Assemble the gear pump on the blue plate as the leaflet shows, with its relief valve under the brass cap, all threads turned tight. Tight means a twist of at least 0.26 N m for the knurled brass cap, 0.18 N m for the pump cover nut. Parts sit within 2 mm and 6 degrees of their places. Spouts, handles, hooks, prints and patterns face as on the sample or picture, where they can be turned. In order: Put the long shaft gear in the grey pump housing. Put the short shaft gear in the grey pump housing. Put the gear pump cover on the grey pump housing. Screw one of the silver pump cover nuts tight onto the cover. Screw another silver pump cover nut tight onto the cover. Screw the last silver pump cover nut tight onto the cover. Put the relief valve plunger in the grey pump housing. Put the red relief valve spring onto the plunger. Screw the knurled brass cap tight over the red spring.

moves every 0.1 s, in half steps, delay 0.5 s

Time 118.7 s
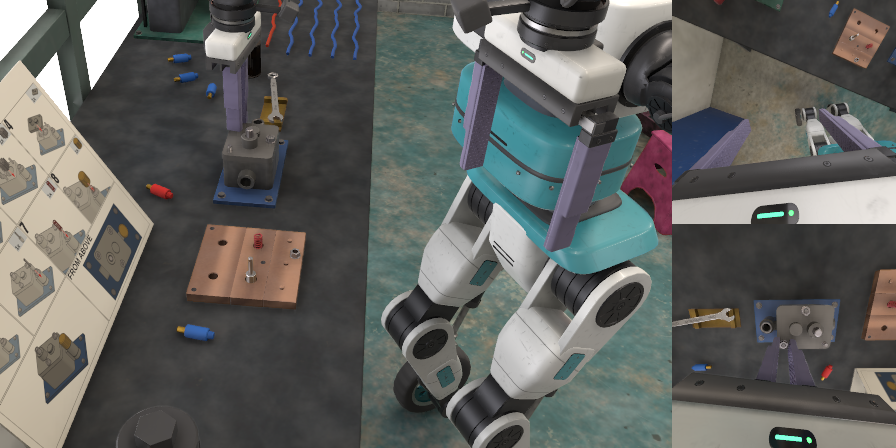C539 R467664517500600500478500402017e488604589 L547609398500600500456500590128e618561383

R512440470500450500500
R524454442500434500500
R533480416500422500500
R539502405500418500500
R541516403500418500500
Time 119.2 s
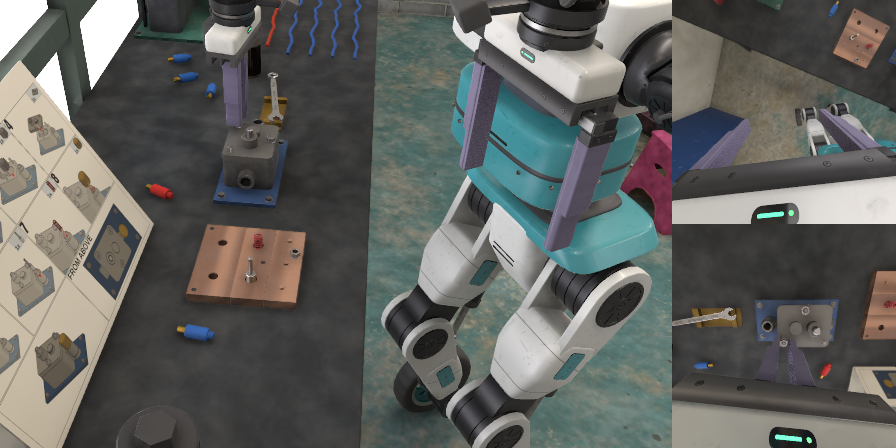C539 R467660517500600500482500402017e488601588 L547609398500600500456500590128e618561383

R539522405500418500500
R539520405498418499500
R539520405498418499500
R539520405498418499500
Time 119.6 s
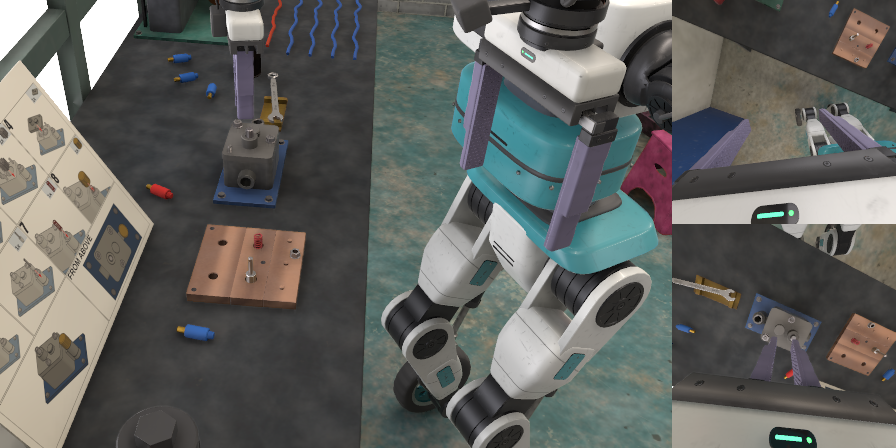C539 R473652502500600500535500406027e483598573 L547609398500600500456500590128e618561383

R539522405498418499500
R538526407498420501500
R532532420498428501500
R525536438500438500500
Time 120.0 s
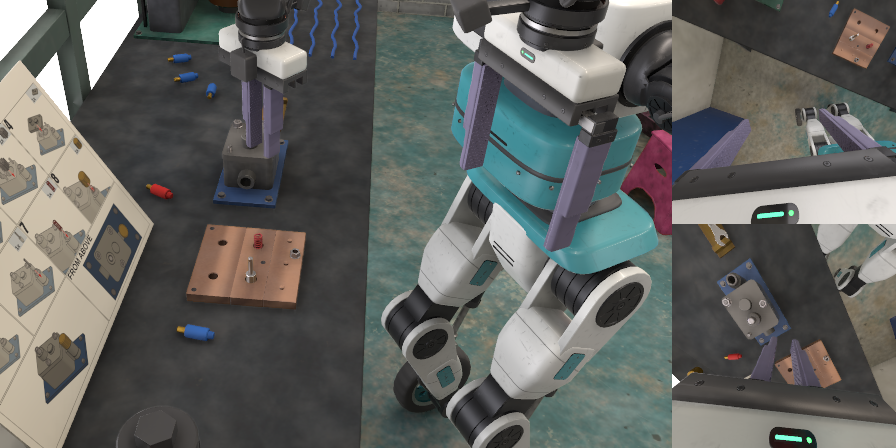C539 R482656481500600500584500445027e481600552 L547609398500600500456500590128e618561383

R514532464498456499500
R506526485498474501500
R501514496498488501500
hold
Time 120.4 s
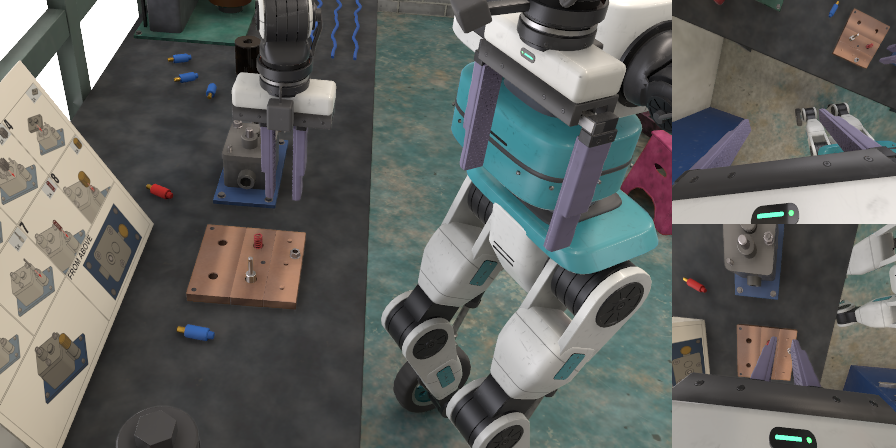C539 R491662460500600500600500504027e485603533 L547609398500600500456500590128e618561383

hold
R500500500
R500502500
R500510500
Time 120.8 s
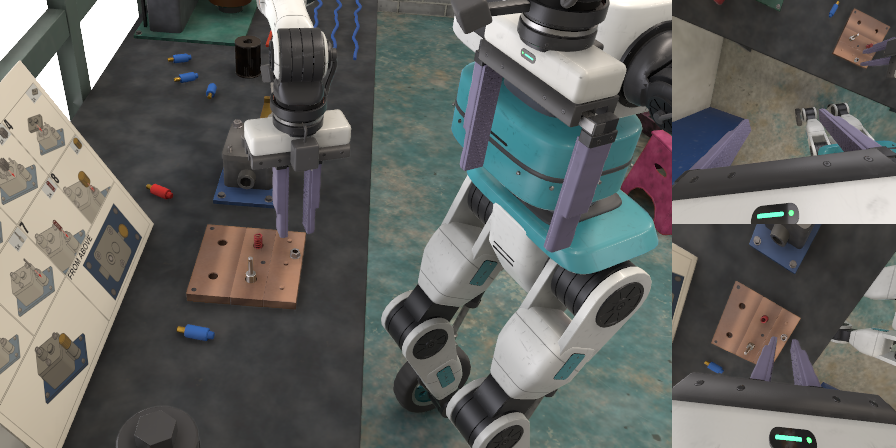C539 R494668453500600500595500533027e487605528 L547609398500600500456500590128e618561383

R500520500500502500500
R500530500500504500500
R500536500500504500500
R500532500
R500522500
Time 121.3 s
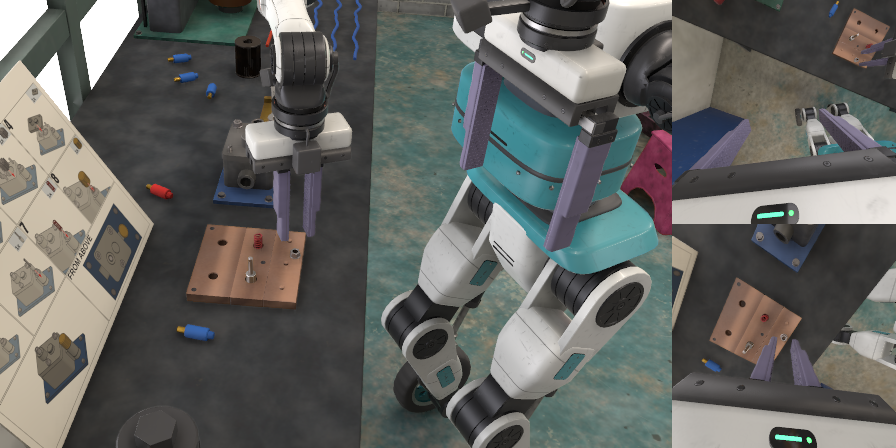C539 R493669453500600500594500533027e487606528 L547609398500600500456500590128e618561383

R500510500
hold
hold
R500500500500500500473
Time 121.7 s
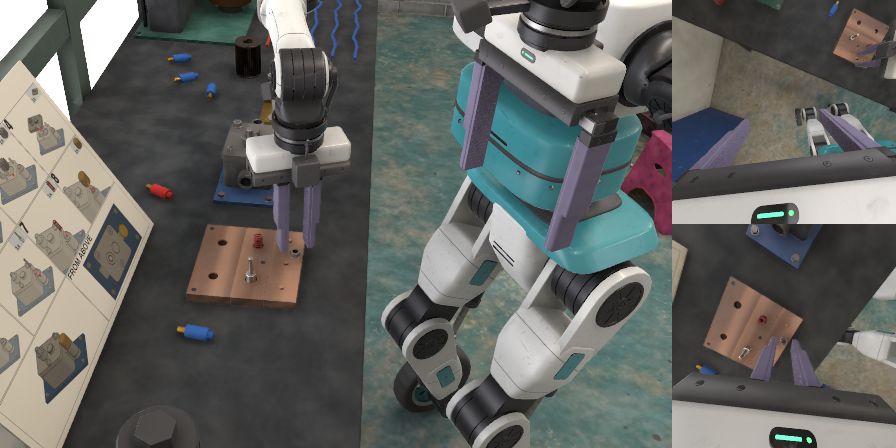C539 R493676453500600500595500531027e487609528 L547609398500600500456500590128e618561383

hold
hold
hold
hold
hold
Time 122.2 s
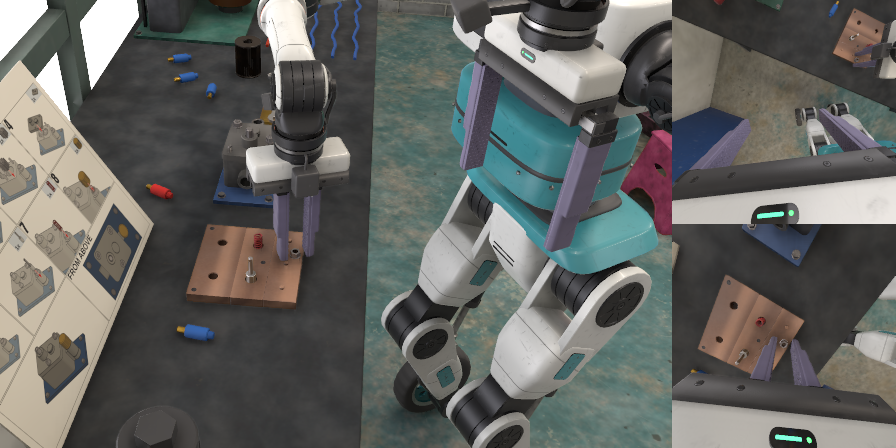C539 R493678453500600500595500531027e487610528 L547609398500600500456500590128e618561383

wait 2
R500490500
R499478502500496500500
R493466511500472500500
R485456523500444500500
R474454541501426498500
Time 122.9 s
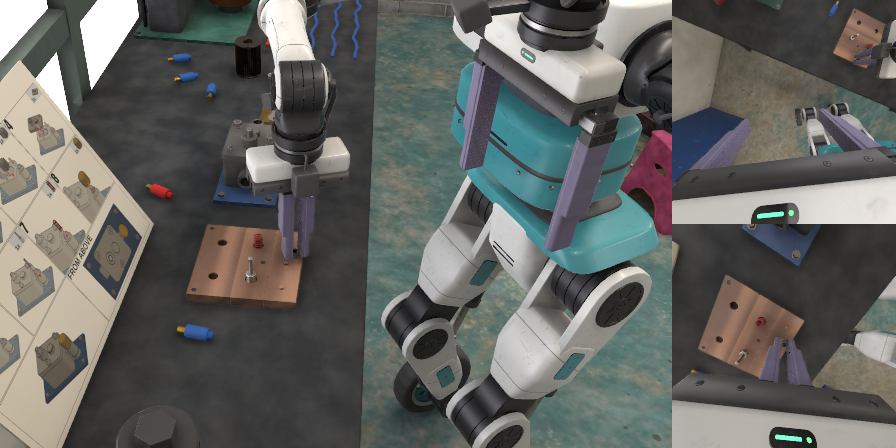C539 R493678453500600500595500531012e487610528 L547609398500600500456500590128e618561383

R467458553502416499500
R463464560502410501500
R462470564500408500500
R461472566500410500500
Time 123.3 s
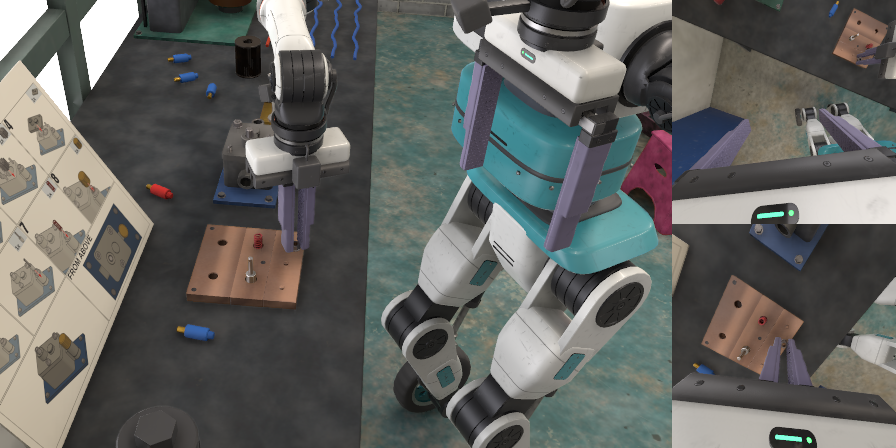C539 R492672455499600499589501545012e486606531 L547609398500600500456500590128e618561383

R461474566502410501500
R462474564502408501500
R460474564502408501500
R459474566502410501500
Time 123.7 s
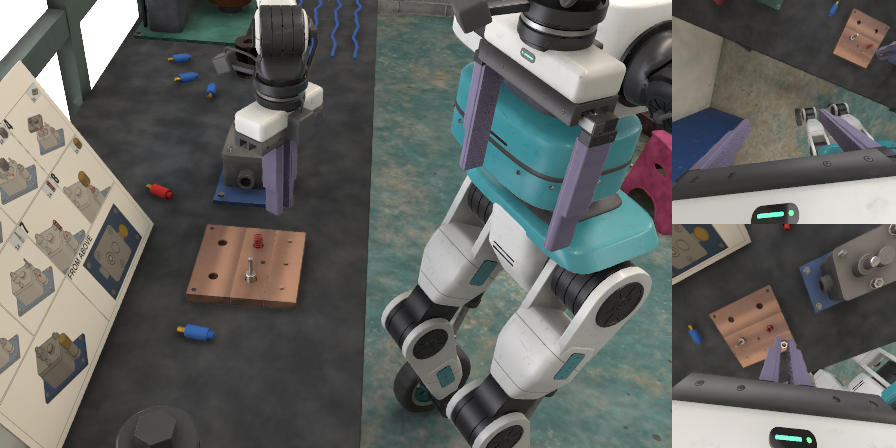C539 R485663467500600500544501590012e482602544 L547609398500600500456500590128e618561383

R462478564502410501500
R465490561502416501500
R467502553500426500500
R478512533500446500500
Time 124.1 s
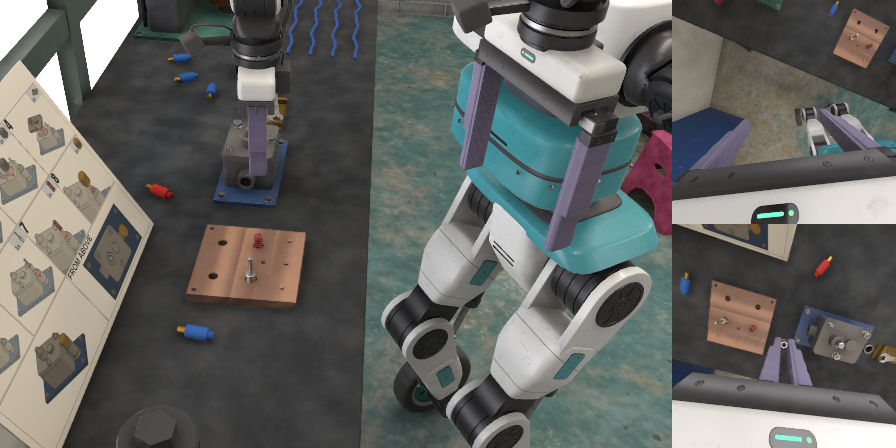C539 R476657481500600499476500597012e481600558 L547609398500600500456500590128e618561383

R492518514502466501500
R497512503502484501500
hold
R500500500
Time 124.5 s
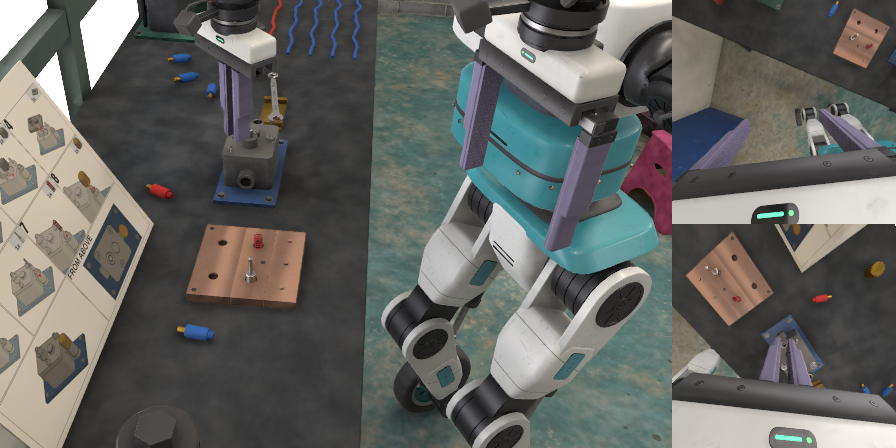C539 R468654495500600500422500562012e482600569 L547609398500600500456500590128e618561383

hold
hold
R501506498
R501514498
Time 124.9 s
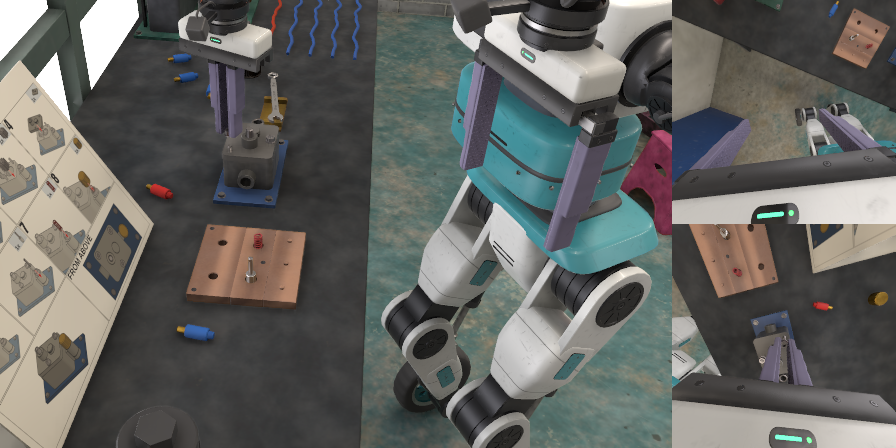C539 R465656498500600500410500543012e483601571 L547609398500600500456500590128e618561383

R502520501
R501522502
R499518502
R498514499
R501512498
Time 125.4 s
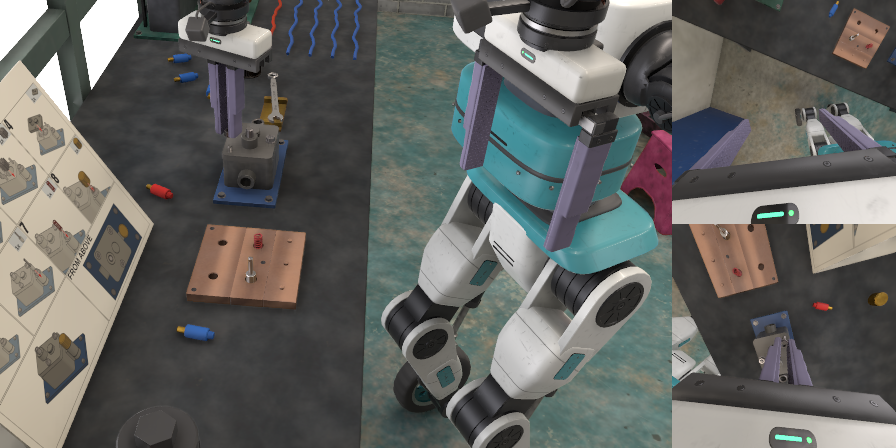C539 R466657498500600500410500544012e483602570 L547609398500600500456500590128e618561383

R500510500
R500506500
hold
hold
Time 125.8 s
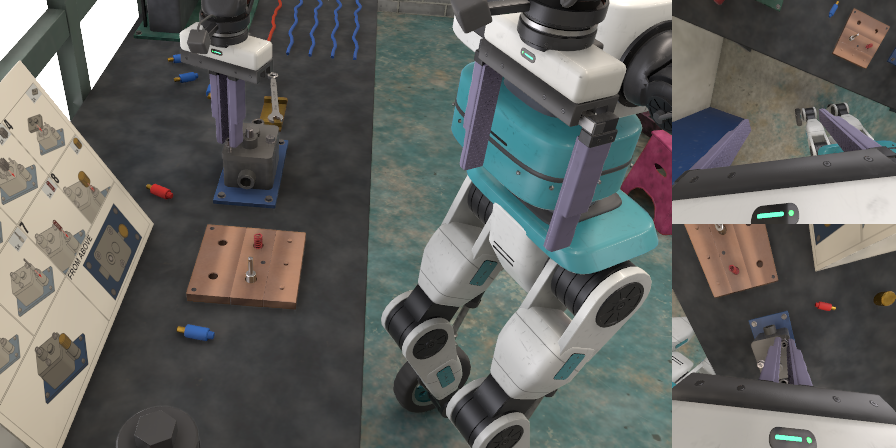C539 R466661499500600500410500544012e483604571 L547609398500600500456500590128e618561383

R500506500500548500500
R500506500500596500500e499498502
R500506500500612500500
R500506500500614500500
R500506500500614500500
